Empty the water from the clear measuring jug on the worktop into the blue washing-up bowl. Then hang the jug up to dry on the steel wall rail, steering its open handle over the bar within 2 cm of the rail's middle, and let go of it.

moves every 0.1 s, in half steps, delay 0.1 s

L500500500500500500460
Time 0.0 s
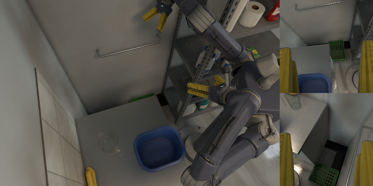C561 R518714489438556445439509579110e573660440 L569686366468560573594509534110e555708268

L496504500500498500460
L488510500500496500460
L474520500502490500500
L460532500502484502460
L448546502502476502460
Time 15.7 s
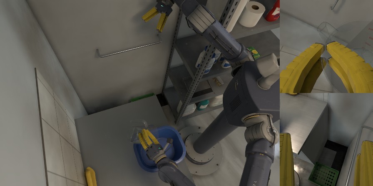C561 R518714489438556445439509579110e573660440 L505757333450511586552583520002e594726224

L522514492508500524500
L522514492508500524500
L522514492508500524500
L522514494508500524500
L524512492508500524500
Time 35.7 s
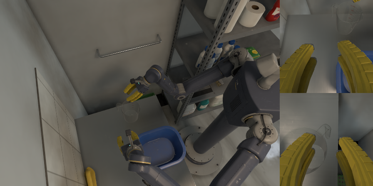C561 R481780399431567471469508595041e574809424 L482749323472569567591498541041e569740244

R494558494
R496550496
R496542498
R496534498
R498524500
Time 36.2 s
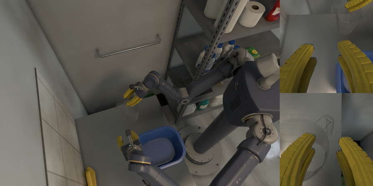C561 R480793397431567471468508595041e581815419 L483749323472569567591498541041e569740244

R500514500
R500506500
hold
hold
hold
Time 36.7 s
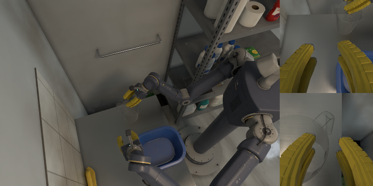C561 R480795397431567471469508595041e582816419 L483749323472569567591498541041e569740244

R500500500500500500460
hold
hold
hold
hold
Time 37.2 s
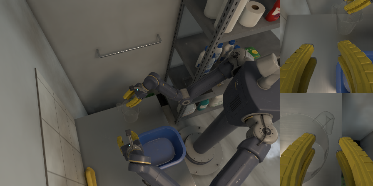C561 R480795397431567471469508595035e582816419 L483749323472569567591498541041e569740244

hold
hold
hold
hold
hold
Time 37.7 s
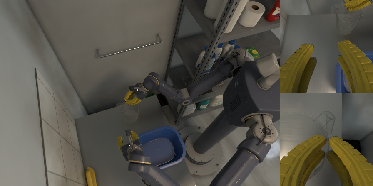C561 R480795397431567471469508595002e582816419 L483749323472569567591498541041e569740244

hold
hold
hold
hold
hold
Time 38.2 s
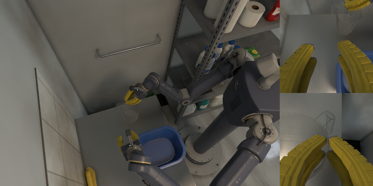C561 R480795397431567472469508595002e582816419 L483749323472569567591498541041e569740244

hold
hold
hold
R500494500
R500488500
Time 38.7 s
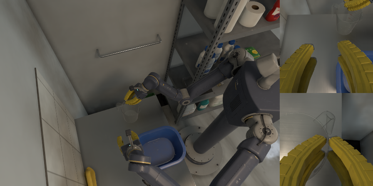C561 R480795397431567472469508595002e582816419 L483749323472569567591498541041e569740244

R500472500
R500458500e474480520
R500438500
R500424500
R500412500
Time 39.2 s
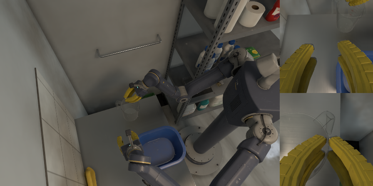C561 R480782397431567472469508595002e575810423 L483749323472569567591498541041e569740244

R500410500
R500416502
R500430500
R500448500
R500466500
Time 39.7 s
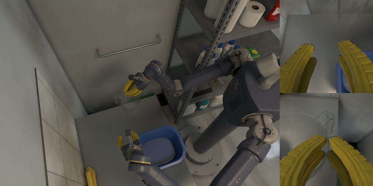C561 R480763397431567472469508595002e564797428 L483749323472569567591498541041e569740244

R500480500
hold
hold
hold
R492502510498502500500
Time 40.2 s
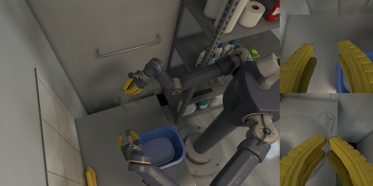C561 R480761397431567471469508595002e563795429 L482749323472569567591498541041e569740244

R482506522496506500500
R464510542492512502500
R448514556490516506500
R434516570490522512500
R428514580490524518500e512510474
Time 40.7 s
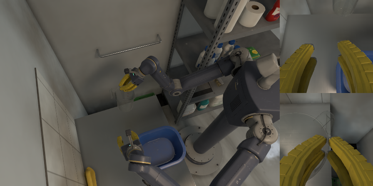C561 R471763407428564474476513596002e563796427 L483749323472569567591498541041e569740244

R427510588492526522500e512512480
R433508594494526526500e512512486
R441504598498526528500
R449500602500526528500
R455494606504528526500
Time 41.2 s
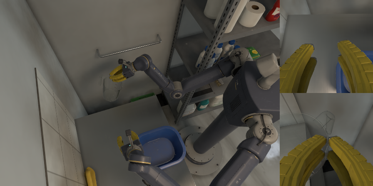C561 R454766429412547488494515599002e566798423 L483749323472569567591498541041e569740244

R461488608506530526500
R469482608510532522500
R475478606512534520500
R483474600512536516500
R489470594514536512500
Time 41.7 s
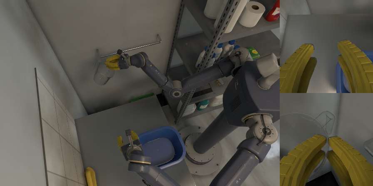C561 R445762459406528518521509597002e565798425 L482749323472569567591498541041e569740244

R497468586514536506500
R506466580514538502500e484478508
R514462572514538498500e486480518
R522462568514538496500
R532462558514536492500
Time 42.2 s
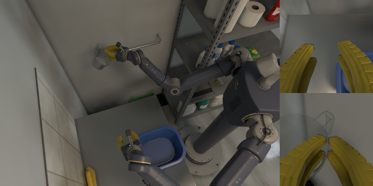C561 R447754478416523550550497586002e561793427 L483749323472569567591498541041e569740244

R544464552514534490500
R560466546512532486500
R576472542510528484500e498498502
R592480535508520482500e508518512
R602494531504510482500
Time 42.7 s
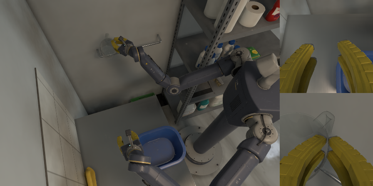C561 R460747489433526570568483572002e560790426 L482749323472569567591498541041e569740244

R606508521500498484500e526540494
R610520515496490488500e534554516
R608530511492482492500e540562526
R604536509490476494500
R596538505488472494500
